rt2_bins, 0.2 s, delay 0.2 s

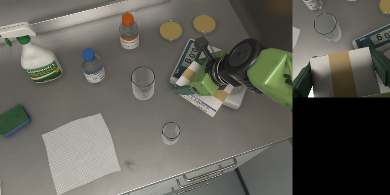R 1004 120 1071, 46 34 -82, 60 -80 -1, 88. Camera 679 335 1782, 39 -12 -91, -30 -95 0

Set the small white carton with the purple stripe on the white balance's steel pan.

0 138 92 120 127 128 111 66
